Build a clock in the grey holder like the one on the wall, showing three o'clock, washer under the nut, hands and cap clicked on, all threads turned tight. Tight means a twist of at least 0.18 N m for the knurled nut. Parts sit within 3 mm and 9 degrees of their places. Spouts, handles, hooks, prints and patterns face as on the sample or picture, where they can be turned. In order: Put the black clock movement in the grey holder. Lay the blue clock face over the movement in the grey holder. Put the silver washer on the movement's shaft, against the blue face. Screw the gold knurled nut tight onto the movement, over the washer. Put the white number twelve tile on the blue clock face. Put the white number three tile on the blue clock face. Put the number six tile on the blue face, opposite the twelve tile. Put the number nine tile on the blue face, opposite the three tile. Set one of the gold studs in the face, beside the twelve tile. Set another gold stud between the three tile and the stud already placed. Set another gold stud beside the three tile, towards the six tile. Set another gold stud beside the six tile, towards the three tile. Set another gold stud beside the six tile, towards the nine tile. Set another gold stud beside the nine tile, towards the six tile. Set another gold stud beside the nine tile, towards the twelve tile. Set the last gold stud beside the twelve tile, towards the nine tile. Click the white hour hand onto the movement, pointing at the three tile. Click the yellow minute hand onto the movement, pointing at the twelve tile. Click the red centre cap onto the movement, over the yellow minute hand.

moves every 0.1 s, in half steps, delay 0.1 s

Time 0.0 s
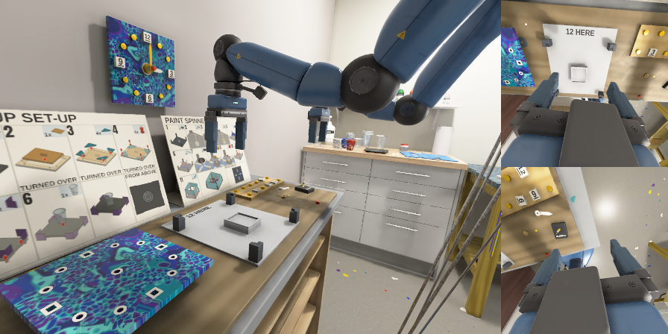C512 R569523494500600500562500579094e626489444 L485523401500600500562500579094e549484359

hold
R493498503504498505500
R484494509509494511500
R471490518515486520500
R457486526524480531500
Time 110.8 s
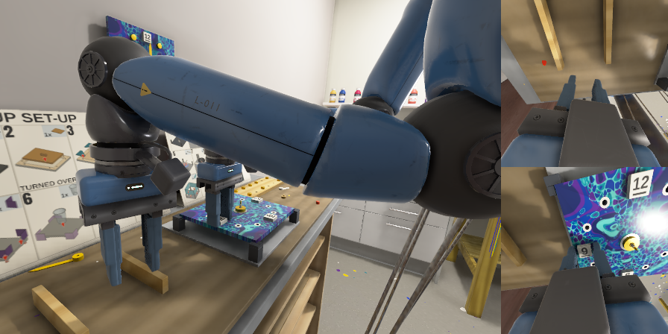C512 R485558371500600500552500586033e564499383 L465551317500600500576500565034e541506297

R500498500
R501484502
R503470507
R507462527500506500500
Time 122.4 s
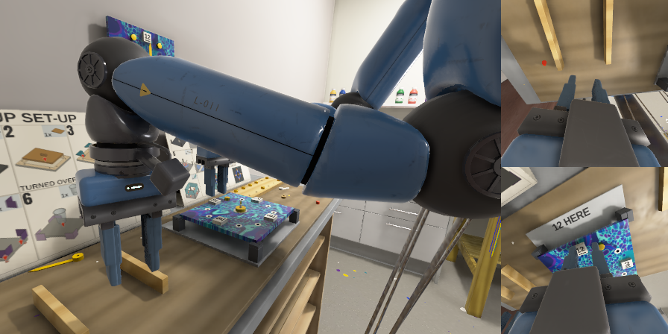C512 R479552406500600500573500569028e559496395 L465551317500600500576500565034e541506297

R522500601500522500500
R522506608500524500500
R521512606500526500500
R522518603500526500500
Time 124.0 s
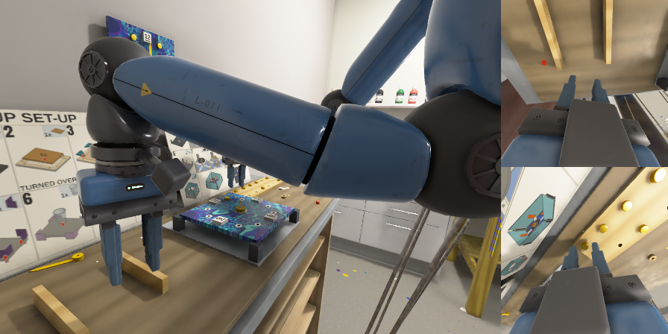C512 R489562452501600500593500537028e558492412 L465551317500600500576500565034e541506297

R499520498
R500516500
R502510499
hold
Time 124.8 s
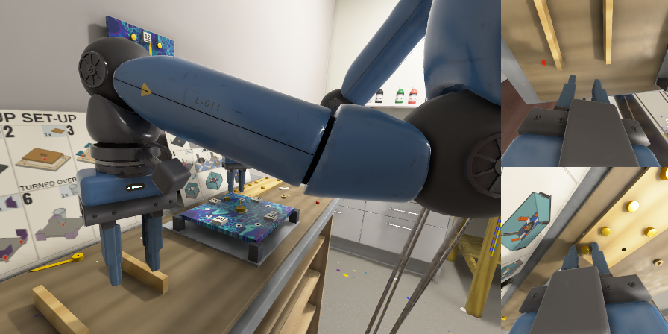C512 R489566451500600500593500537028e558492412 L465551317500600500576500565034e541506297

hold
hold
hold
hold
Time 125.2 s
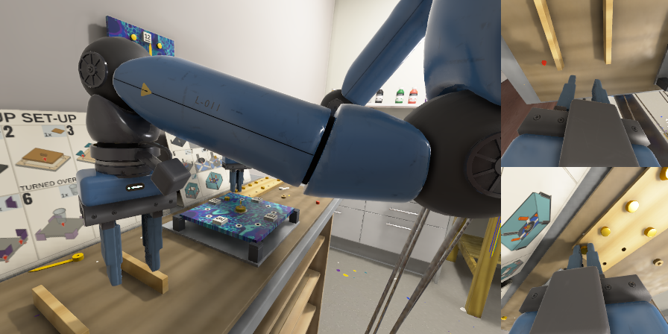C512 R489566452500600500593500537012e558492412 L465551317500600500576500565034e541506297

hold
R500494500
R500486500
R500476500
R501468497
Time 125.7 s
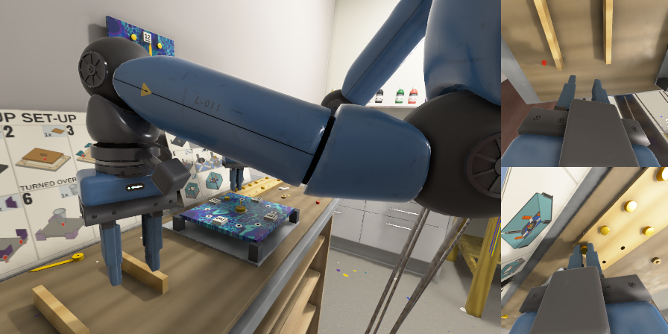C512 R489563452500600500593500537012e558493412 L465551317500600500576500565034e541506297

R504464488499496498500
R506462472499492498500
R509464449500484500500
R513468426500478500500
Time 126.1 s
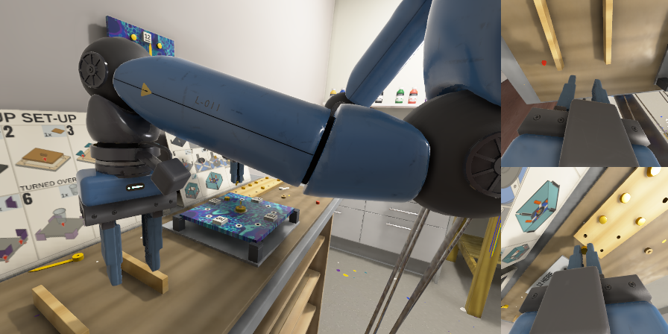C512 R490555445500600500590500543012e561495408 L465551317500600500576500565034e541506297

R515474410500474500500
R517480403500472500500
R519486402497472499500
R517494404497472499500
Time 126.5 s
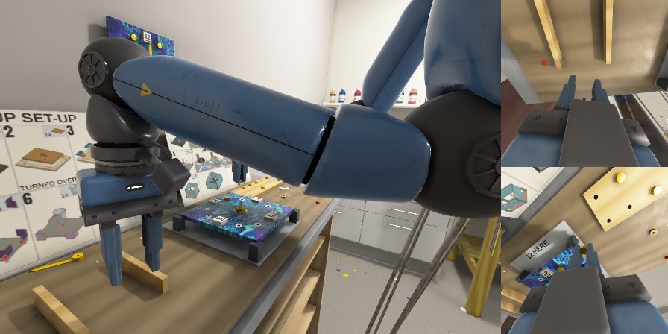C512 R494550425500600500579500561012e569500399 L465551317500600500576500565034e541506297

R513504419500474500500
R509510438500480500500
R508516460497488499500
R503520481498494501500
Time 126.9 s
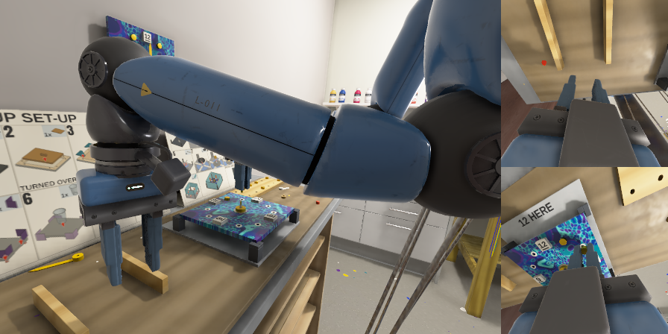C512 R496552410500600500569500572012e574502394 L465551317500600500576500565034e541506297

R500516496
R500510500
hold
hold
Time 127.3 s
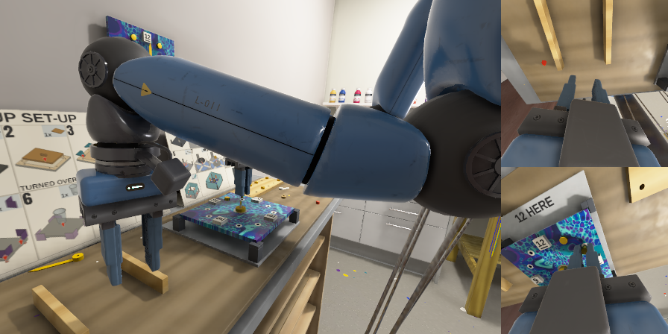C512 R496555410500600500568500573012e574502394 L465551317500600500576500565034e541506297

hold
R500500500
R501502502
R501508502
R500512500
R500512500
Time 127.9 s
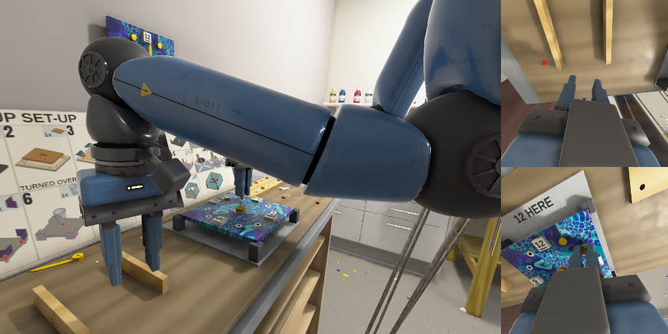C512 R496556410500600500568500573012e574502394 L465551317500600500576500565034e541506297

R500514500
R500518500
R500520500
R500522500
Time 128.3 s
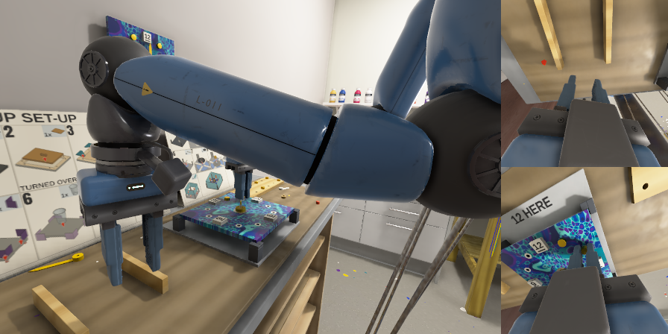C512 R496558410499600500568500573012e574502394 L465551317500600500576500565034e541506297

R501526502
hold
R501526502499500498500
hold
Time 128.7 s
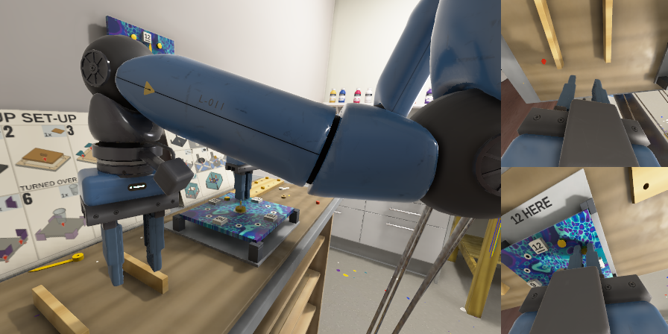C512 R496558410499600500568500573012e574502394 L465551317500600500576500565034e541506297

hold
R500514500
R502502499499500498510
R502500499
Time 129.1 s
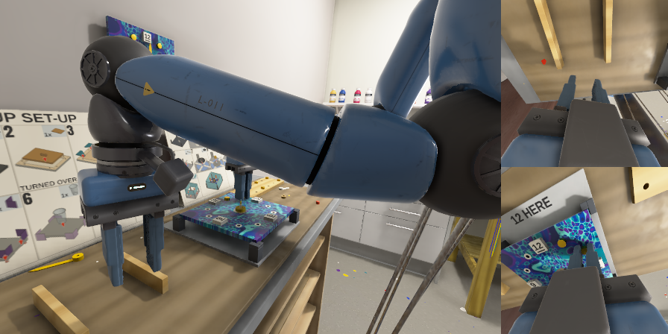C512 R496558410499600500568500573012e574502394 L465551317500600500576500565034e541506297

hold
hold
R502496499
R500488500
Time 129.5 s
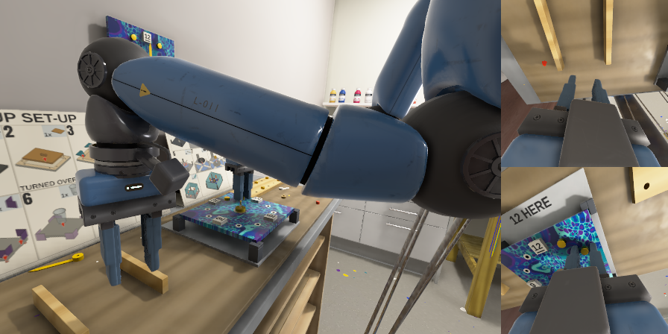C512 R496558410500600500568500573022e575502394 L465551317500600500576500565034e541506297

R498480501
R498480501
R500482500
hold
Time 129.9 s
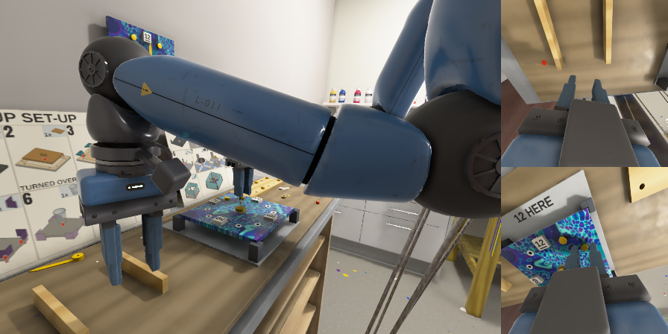C512 R496554410500600500568500573022e574502394 L465551317500600500576500565034e541506297

hold
hold
hold
hold
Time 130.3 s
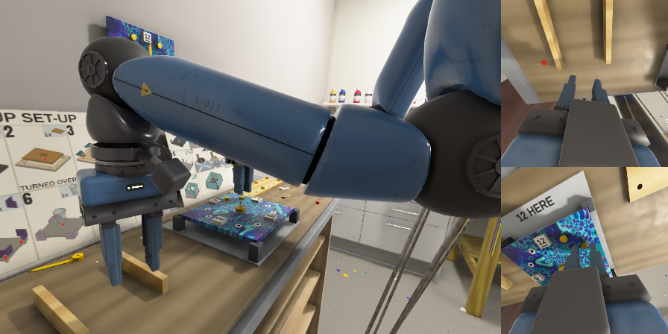C512 R496553410500600500568500573022e574502394 L465551317500600500576500565034e541506297

B501498500
B503495499
hold
hold
hold
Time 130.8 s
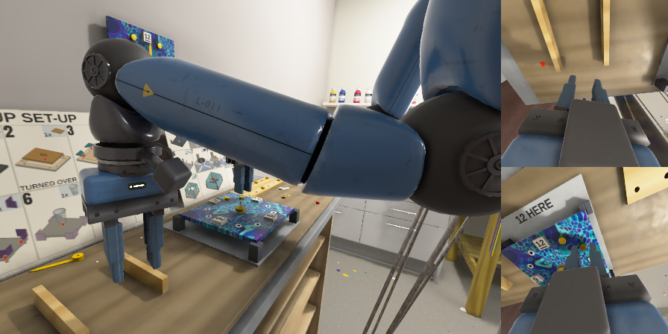C512 R496553412500600500569500573022e574502395 L465551319500600500576500565034e541506298

hold
R501498513500504500506
R499500535500508500500
R498502564500512500500
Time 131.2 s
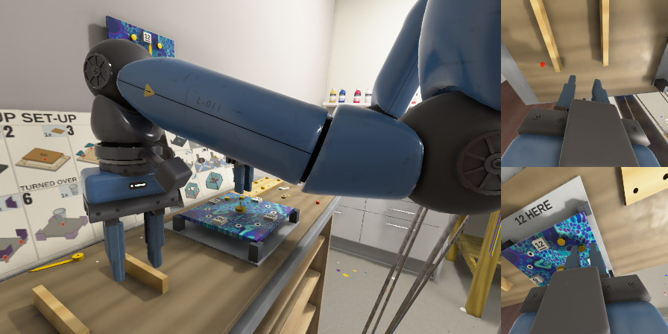C512 R496553414500600500570500571022e574502396 L465551318500600500576500565034e541506298

R498502585500518500500
R496504603500522500500
R497506616500522500500
R499508619502522499500
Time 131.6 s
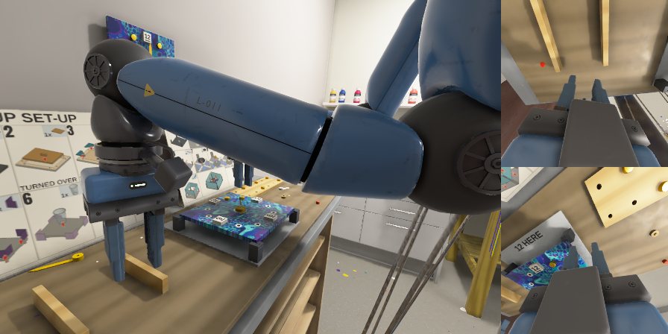C512 R496554434500600499579500561028e568499404 L465551319500600500576500565034e541506298

R499512615502522499500
R497518600501520502500
R497524579501516502500
R500526548
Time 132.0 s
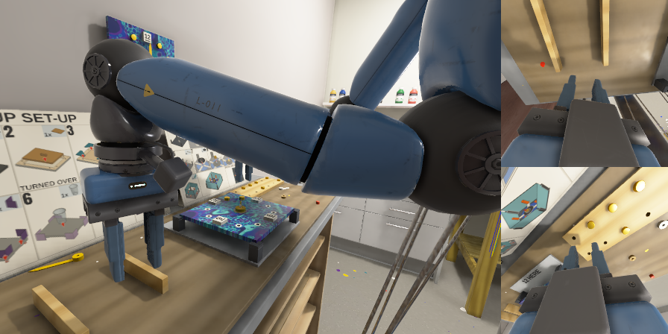C512 R496558457500600499588501548028e562494415 L465551319500600500576500565034e541506298

R499524520502502499500
R500514504
hold
hold
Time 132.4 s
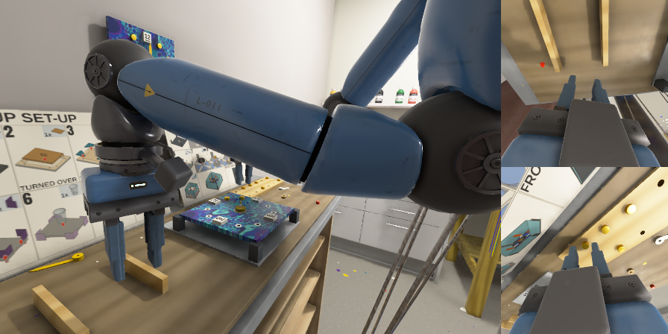C512 R495562462500600500589500546028e561493417 L465551319500600500576500565034e541506298

hold
hold
hold
hold
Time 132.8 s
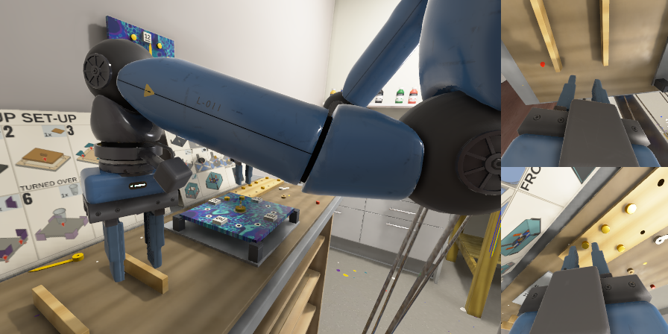C512 R495562462500600500589500546028e561493417 L465551319500600500576500565034e541506298

hold
hold
R503500501
hold
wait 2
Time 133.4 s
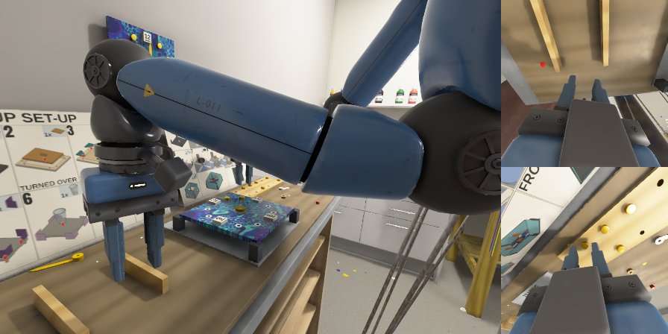C512 R496562462500600500589500546028e561493417 L465551319500600500576500565034e541506298

R501508502
R501516502
R501518502
R501516502
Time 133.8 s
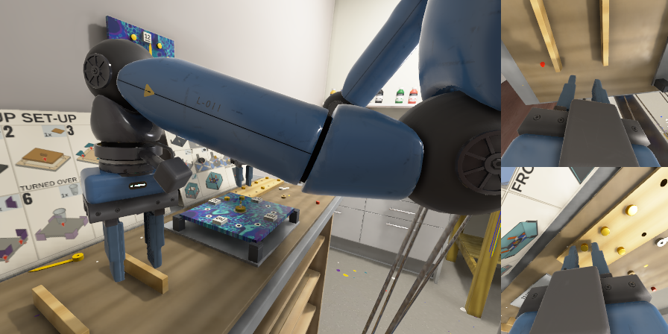C512 R496565462500600500589500546028e560493417 L465551319500600500576500565034e541506298

R501508502500502500500
hold
R500500500
R500500500501500502472
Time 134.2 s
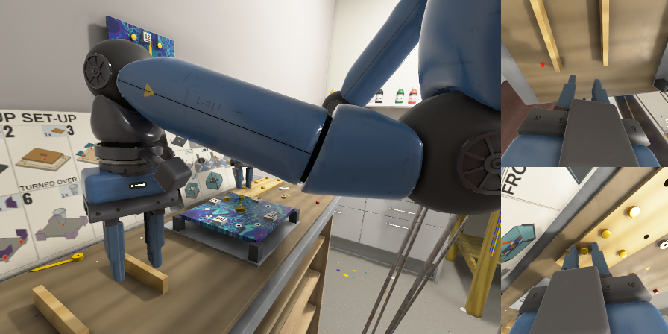C512 R496566462500600500589500545028e560492417 L465551319500600500576500565034e541506298

hold
hold
hold
hold
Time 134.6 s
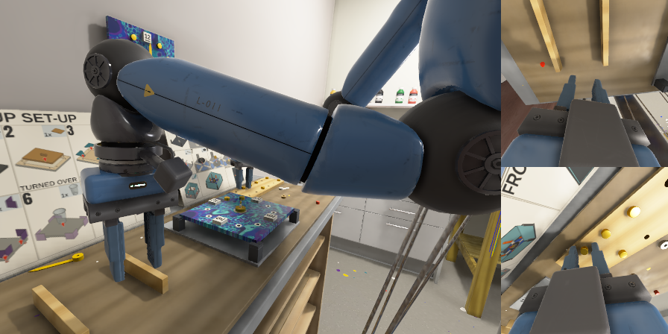C512 R496566462499600500589501545014e561493417 L465551319500600500576500565034e541506298

hold
hold
hold
R500492500
R500484500
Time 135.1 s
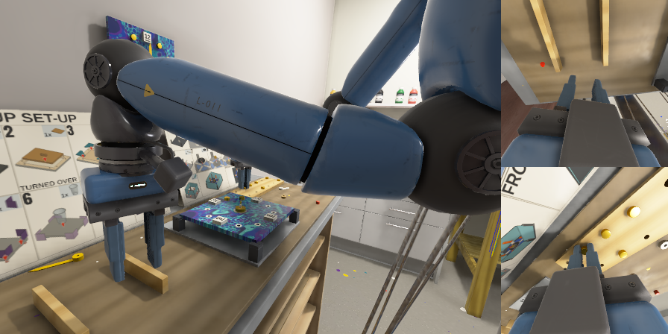C512 R496566462499600500589501545012e561493417 L465551319500600500576500565034e541506298

R500476500
R500470496
R505464481499496498500
R513464462499494498500
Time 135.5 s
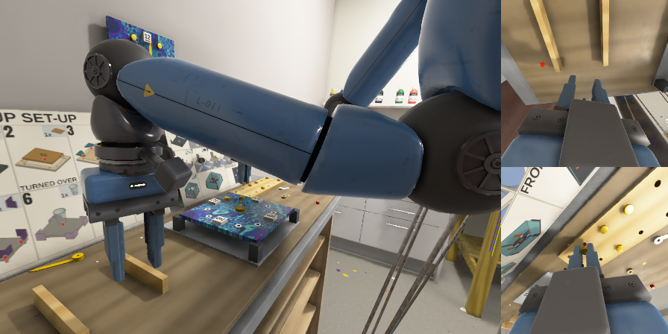C512 R496559461500600500589500546012e562494415 L465551319500600500576500565034e541506298

R519466436500488500500
R526472410500482500500
R530476393500480500500
R532480388500478500500
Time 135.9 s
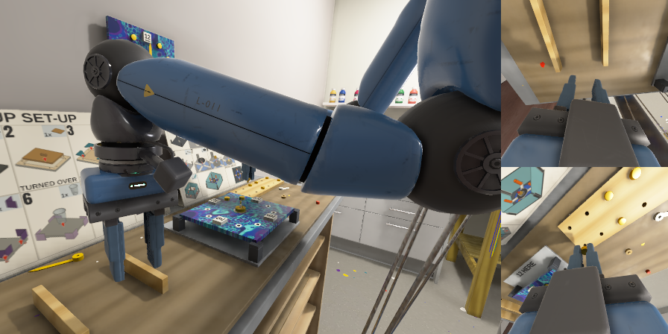C512 R501553443499600501583500556012e572500405 L465551319500600500576500565034e541506298

R533486385499476498500
R533490385497476499500
R531494386497478499500
R530500388500478500500
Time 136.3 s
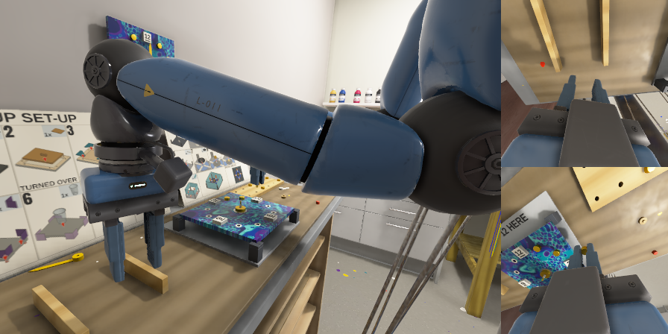C512 R508550417500600500572500570012e584504395 L465551319500600500576500565034e541506298

R527506403500480500500
R523512424497482499500
R515518451497488499500
R507520475
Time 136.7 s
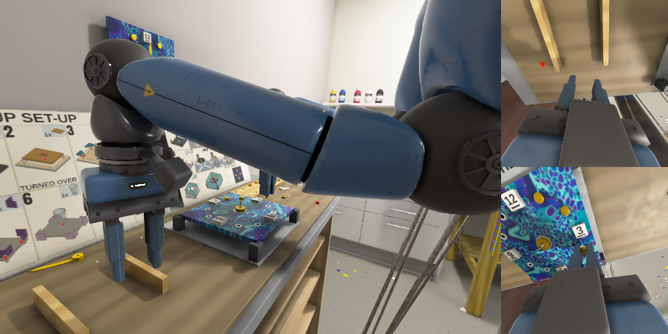C512 R513552401500600500562500578012e592506391 L465551319500600500576500565034e541506298

R501516491
R499510498
hold
hold
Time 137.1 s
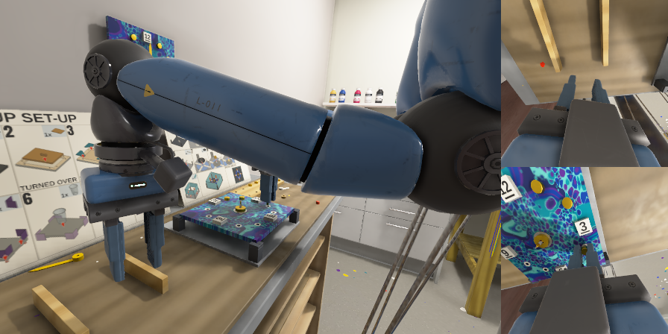C512 R513555399500600500562500578012e592506391 L465551319500600500576500565034e541506298

hold
R500500500
R500504500
R500508500
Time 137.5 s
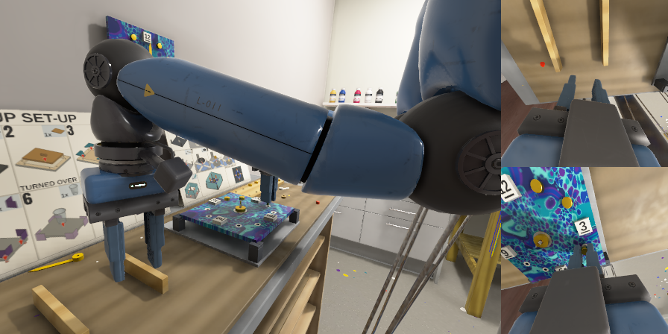C512 R513555399500600500562500578012e592506391 L465551319500600500576500565034e541506298

R502510499
R502512499
R500516500
R500520500
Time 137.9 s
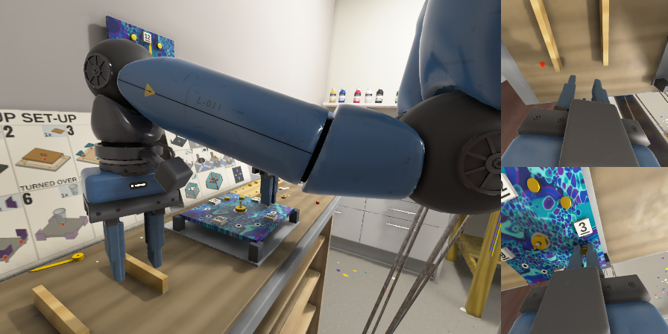C512 R514557399500600500562500578012e593506391 L465551319500600500576500565034e541506298

R500522500
R500522500
R500526500
hold
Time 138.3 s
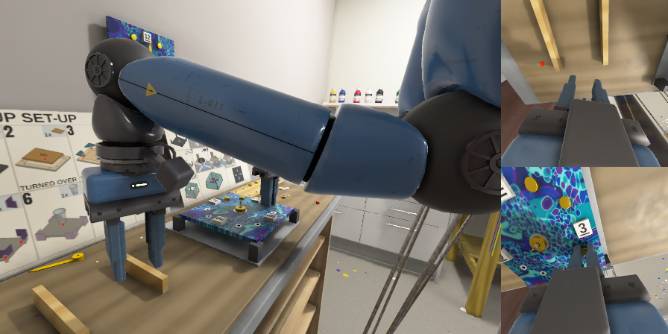C512 R514558399500600500562500578012e593505391 L465551319500600500576500565034e541506298

hold
hold
R500514500
R500502500500500500510
R500500500
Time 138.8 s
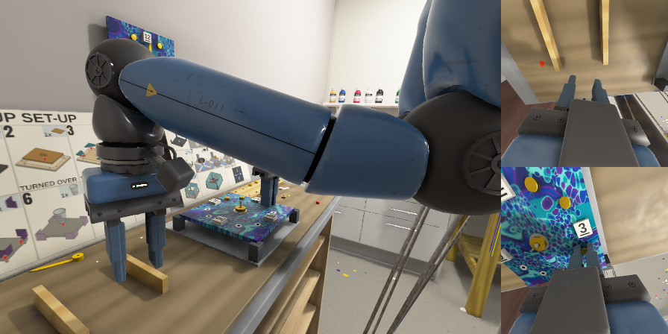C512 R514558399500600500562500578012e593506391 L465551319500600500576500565034e541506298

hold
hold
hold
hold
